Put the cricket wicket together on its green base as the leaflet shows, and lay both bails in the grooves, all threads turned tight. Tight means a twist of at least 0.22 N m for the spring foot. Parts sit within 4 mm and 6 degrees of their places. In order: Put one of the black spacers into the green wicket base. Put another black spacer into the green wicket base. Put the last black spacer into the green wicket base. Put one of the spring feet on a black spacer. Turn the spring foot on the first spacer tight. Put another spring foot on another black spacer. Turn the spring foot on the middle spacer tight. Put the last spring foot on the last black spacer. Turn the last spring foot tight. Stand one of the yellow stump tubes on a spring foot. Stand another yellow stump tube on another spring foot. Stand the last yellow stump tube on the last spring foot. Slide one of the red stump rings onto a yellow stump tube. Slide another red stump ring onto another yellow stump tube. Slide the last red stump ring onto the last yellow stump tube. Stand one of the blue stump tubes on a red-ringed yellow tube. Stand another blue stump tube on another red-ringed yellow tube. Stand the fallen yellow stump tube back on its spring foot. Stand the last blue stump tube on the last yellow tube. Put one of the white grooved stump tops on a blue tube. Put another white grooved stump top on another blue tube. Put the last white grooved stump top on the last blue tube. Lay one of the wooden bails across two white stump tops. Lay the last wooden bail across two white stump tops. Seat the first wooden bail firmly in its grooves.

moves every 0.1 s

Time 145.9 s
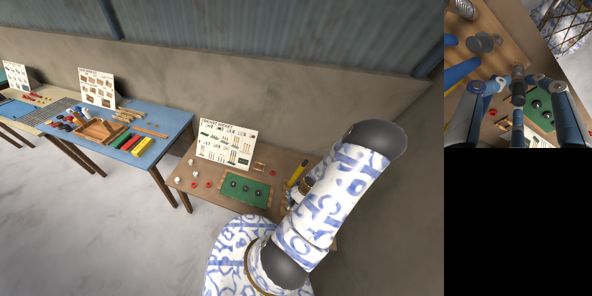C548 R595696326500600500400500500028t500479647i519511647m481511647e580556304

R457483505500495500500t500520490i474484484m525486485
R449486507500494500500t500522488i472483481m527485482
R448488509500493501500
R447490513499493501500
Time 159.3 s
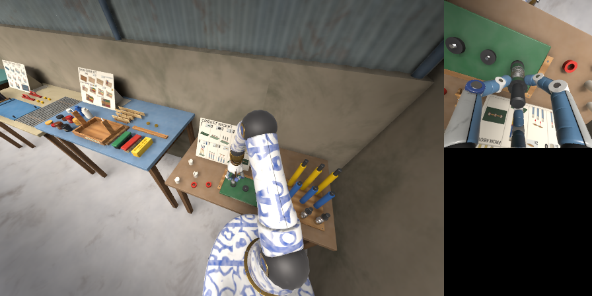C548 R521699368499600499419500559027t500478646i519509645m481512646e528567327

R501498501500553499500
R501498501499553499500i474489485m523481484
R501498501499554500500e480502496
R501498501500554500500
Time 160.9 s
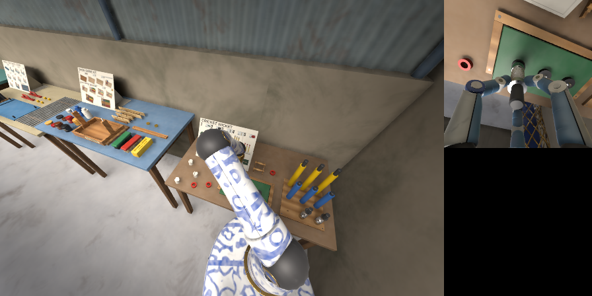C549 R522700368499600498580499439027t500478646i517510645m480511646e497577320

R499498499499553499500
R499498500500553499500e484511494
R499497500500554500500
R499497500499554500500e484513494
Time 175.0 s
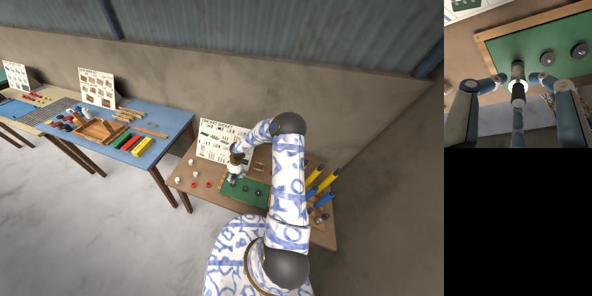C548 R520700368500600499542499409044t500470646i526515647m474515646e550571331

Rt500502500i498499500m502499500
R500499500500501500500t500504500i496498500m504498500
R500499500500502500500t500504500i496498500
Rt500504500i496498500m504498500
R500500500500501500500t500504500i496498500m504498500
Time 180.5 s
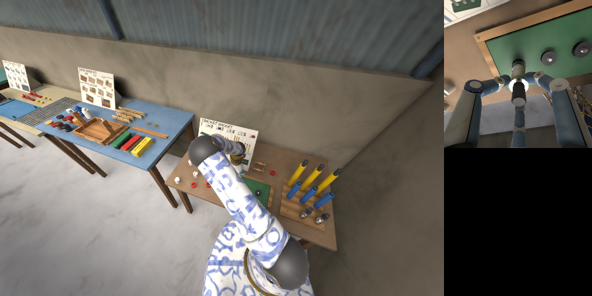C548 R521700368499600498539499408033t500477646i524508647m481516646e491581318

Rt500488500i509509499m489504500
Rt500486500i512511499m487504500
Ri508508500
Rm494501500
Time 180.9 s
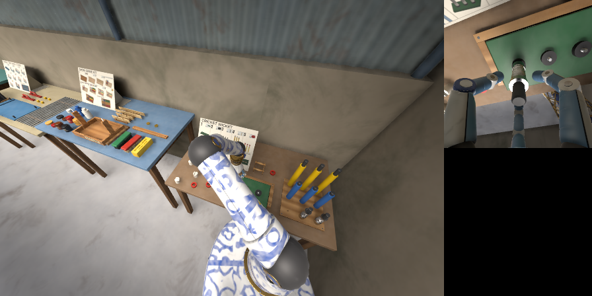C548 R521700368499600498539499408059t500463646i533519646m469520646e491581318

hold
R500491500501500499500
R500480499502500499500
R501466499501499500500
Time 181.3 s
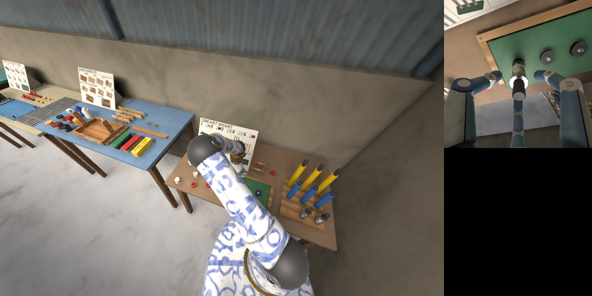C549 R522696368500600500539500408063t500461646i534520646m466520646e491578316

R502457499500496500500
R508453496500489500500
R516454491500480500500
R528460485499474499500
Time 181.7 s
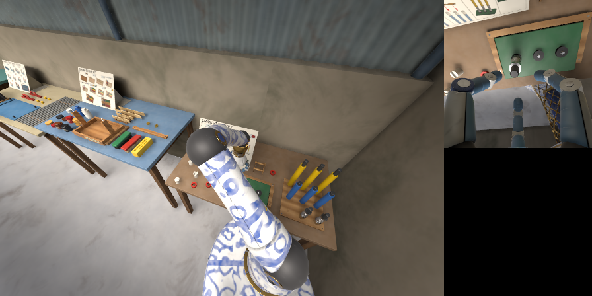C548 R525677366499600501554501416063t500461646i534520646m466520646e495565309

R538468481499471499500
R545477478500468500500e531472492
R550484475500466500500
R551491474499466499500
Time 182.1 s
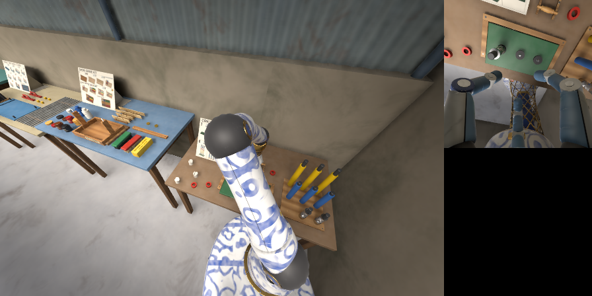C548 R542666357499600501585501448063t500461646i534520646m466520646e508552304

R550495474499465499500
R551498474500464499500
R551501474500463499500
R551504474500464499500
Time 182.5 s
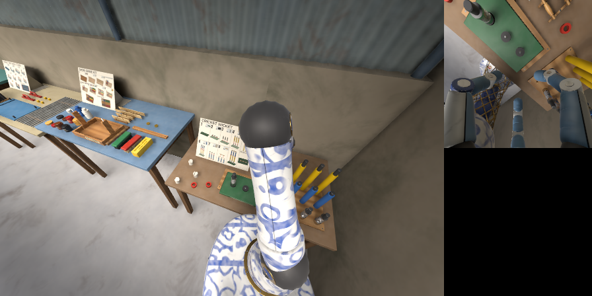C548 R564665346500600500600500498063t500461646i534520646m466520646e525545303

R550506474500464499500
R550508474500464499500
R550510474500463499500
R549512475500464499500
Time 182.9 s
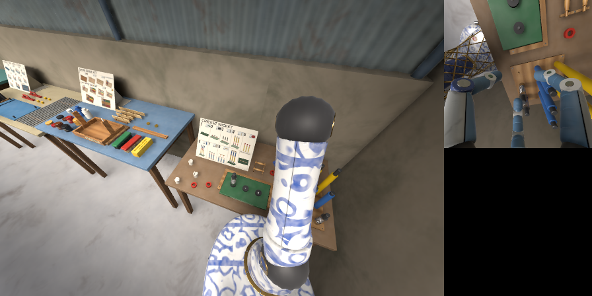C548 R585669335500600500587500549063t500461646i534520646m466520646e542544304

R548514475500466499500
R548517475500467499500
R547520476500468499500
R544524478500470499500
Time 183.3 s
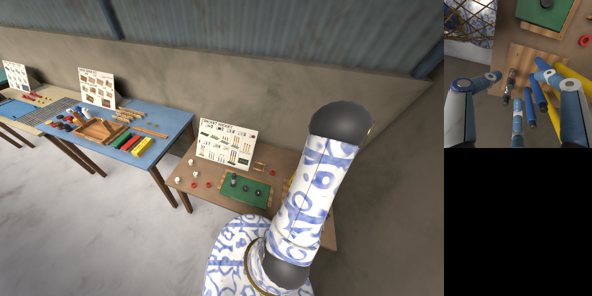C548 R605676325500600500554500584063t500461646i534520646m466520646e561548305

R539527479500472499500
R528527485500478500500
R517524491500484500500
R507515497500491499500
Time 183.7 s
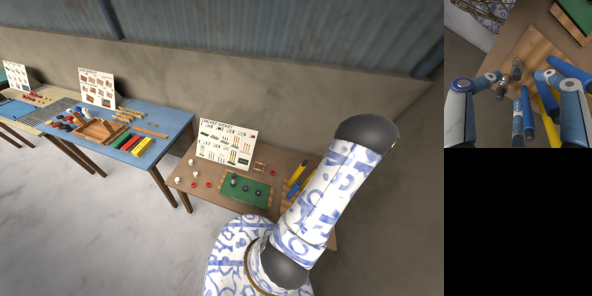C548 R617688318499600500523501597063t500461646i534520646m466520646e577555306

R502506499
hold
hold
R500511501t500501500i499499500m501499500
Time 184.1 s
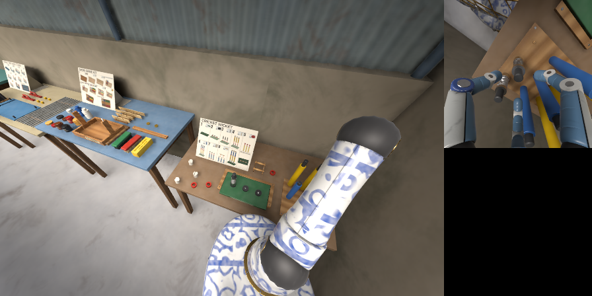C548 R618689318500600500520500598063t500461646i534520646m466520646e579556306

R500523501t500504500i496498500m504498500
R501529501
R500528500t500504500i496498500m504498500e516519507
R500523500t500504500i496498500m504498500e513516505
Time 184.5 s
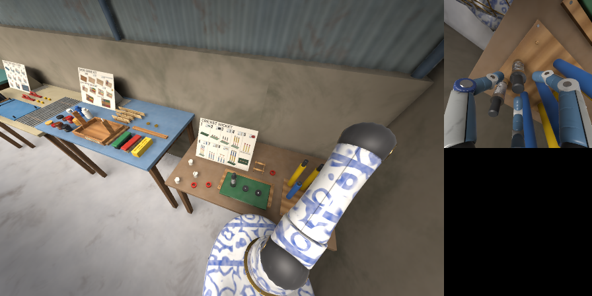C548 R618700318500600499521501598055t500465646i531518646m470518646e585563309

R500516500t500504500i496498500m504498500e510511503
R500508500t500504500i496498500m504498500e506506501
R500503500t500504500i496498500m503498500e503502499
Rt500504500i496498500m503498500e500500499
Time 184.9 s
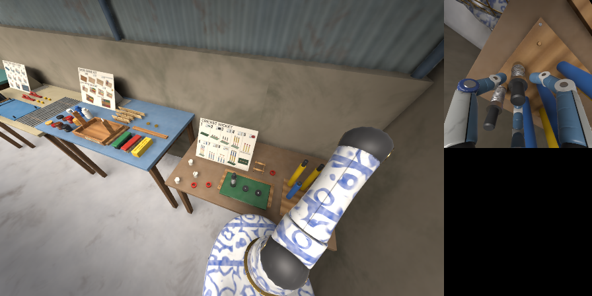C548 R618705318500600499521501598045t500470646i526515646m474515646e588567310

Rt500504500i496498500m503498500
R500500500t500504500i496498500m503498500
Rt500504500i497498500m503498500
Rt500504500i497498500m503498500
